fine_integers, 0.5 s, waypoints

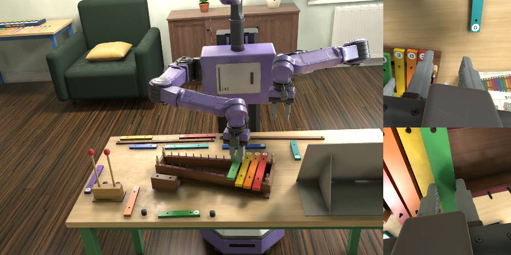R 498 -13 92, -1 1 -100, -22 -97 -1, 25. L 370 165 202, 0 0 -100, 22 97 0, 38. Base. Camera 1738 -13 913, -87 -12 -48, -9 99 -8
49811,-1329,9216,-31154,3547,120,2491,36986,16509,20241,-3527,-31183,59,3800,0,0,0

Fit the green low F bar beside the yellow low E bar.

49857,-1342,7719,-31148,3522,106,1500,36995,16507,20241,-3527,-31183,55,3800,-5,-1,-3
